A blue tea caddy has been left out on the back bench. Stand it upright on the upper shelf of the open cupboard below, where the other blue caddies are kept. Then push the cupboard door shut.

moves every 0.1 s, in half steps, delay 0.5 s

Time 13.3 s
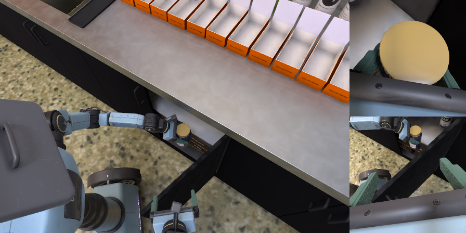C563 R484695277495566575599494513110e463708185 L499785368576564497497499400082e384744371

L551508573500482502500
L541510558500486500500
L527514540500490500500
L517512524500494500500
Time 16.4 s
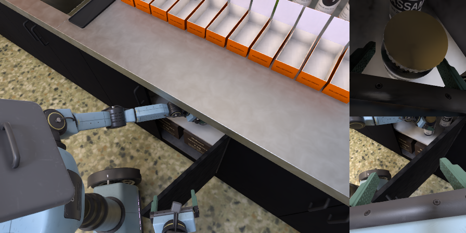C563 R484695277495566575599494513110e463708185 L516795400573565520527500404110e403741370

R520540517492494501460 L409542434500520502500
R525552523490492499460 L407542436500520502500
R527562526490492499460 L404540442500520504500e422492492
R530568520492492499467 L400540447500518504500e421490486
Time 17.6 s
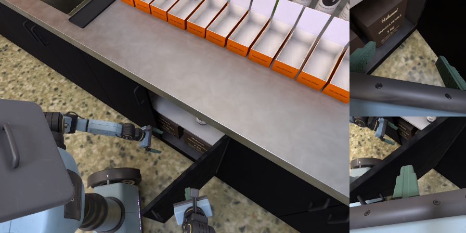C563 R497721285486573567597496526000e463713195 L451816365571571493490500400110e346739369

R490506513498504498500 L458500515
L481500508
R498500502500502500500
L500500500
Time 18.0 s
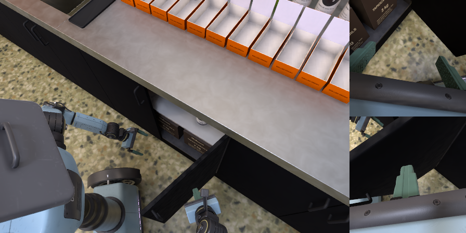C563 R502734287482573566596498529000e462716200 L427819366565574486480500402110e336725379

hold
R498500502
R491500507496504500500
R482500516494508499500
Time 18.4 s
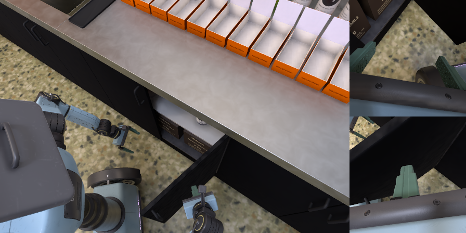C563 R501736290484574566596497527000e462717200 L419819368564576485477500403110e335721383

R475498525494512497500
R468500530494514497500
R465500536494514499500
R465500542496516500500
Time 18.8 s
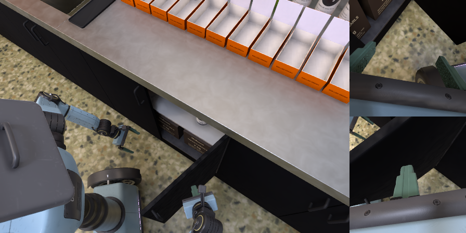C563 R500736290485574565597498525000e462717200 L419819368563576485477500403110e334721383

R459500557496518500500e496516536
R453500569498518500500e494518550
R454500579500520498500
R459502584502520498500
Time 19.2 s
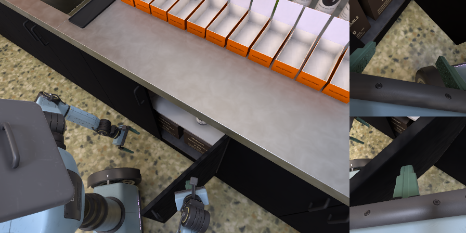C563 R493736296492578563599497515000e461718201 L419819368564576485477500403110e335721383

R465502588506516497500
R471502591510514497500
R480500594515512496500
R488500597519510494500
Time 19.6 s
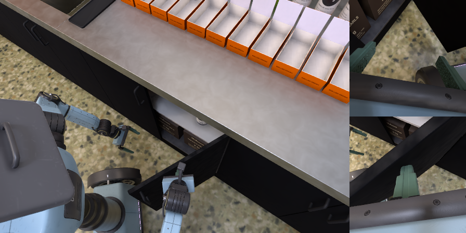C563 R484736310502579562600496501000e460722211 L419819368564576485477500403110e334721383

R496500598523508493500
R504500595525506491500
R512502594528504489500
R519502589530502490500e470510551
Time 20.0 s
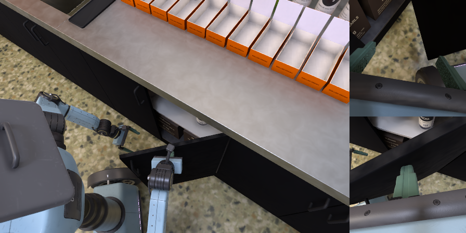C563 R478736330512574567599494489000e458724226 L419819368564576485477500403110e334721383

R525502578532500490500e472508545
R526500566530498490500
R526500552526498489500
R523502541521498491500
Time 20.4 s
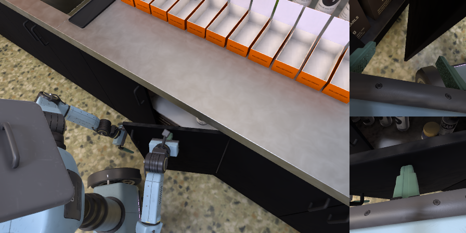C563 R478736352519560578598491483000e452725239 L419819368564576485477500403110e334721382

R518502531517498494500
R517500524515498496500
R514500518511500495500
R511500511508500497500
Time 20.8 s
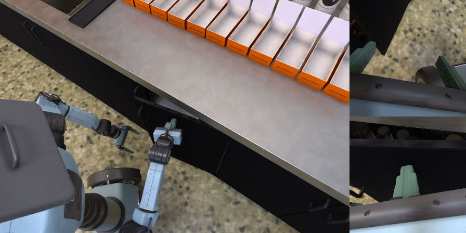C563 R483736367522540589598488482000e448725248 L419819368564576485477500403110e334721383

R505500507
hold
hold
R500500498
